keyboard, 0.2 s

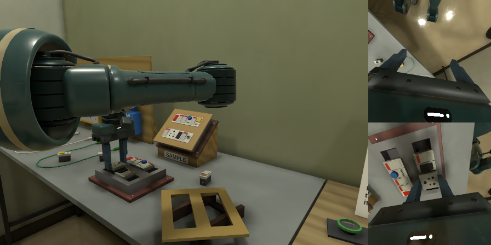R -197 271 664, 0 100 -1, -63 -1 -77, 41. L -587 87 616, 0 100 0, -100 0 -1, 110. Base. Camera 1116, 0 22 97, 100 0 0

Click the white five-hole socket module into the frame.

R> f10 x10
